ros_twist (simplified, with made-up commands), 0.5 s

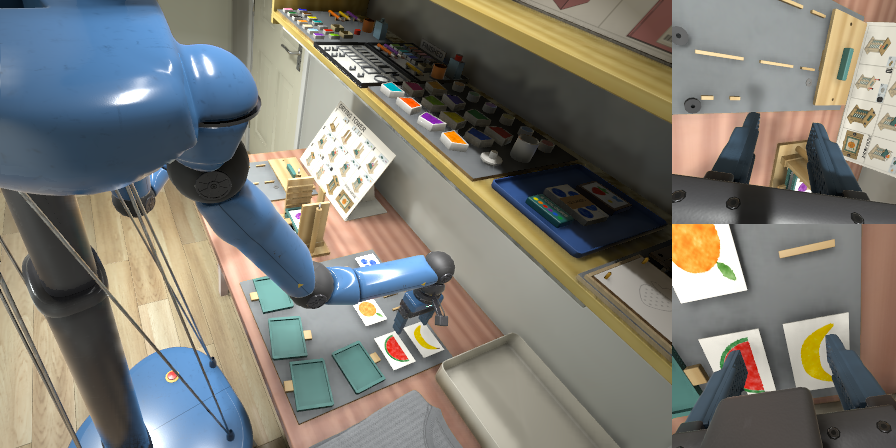R 564 -384 63, 0 1 -100, 98 -21 -1, 77. L 421 379 210, 53 0 -85, 82 -23 52, 46. Base. Camera -145 -694 954, 56 52 -64, 77 -62 17

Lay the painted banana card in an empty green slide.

right_twist: {linear: {x: 0.043, y: -0.117, z: -0.008}, angular: {x: -0.01, y: -0.01, z: 0.01}}
right_gripper: {position: 0.077}
left_twist: {linear: {x: 0.000, y: 0.000, z: 0.000}, angular: {x: 0.00, y: 0.00, z: 0.00}}
left_gripper: {position: 0.046}
cmd_vel: {linear: {x: 0.000, y: 0.000}, angular: {z: 0.000}}
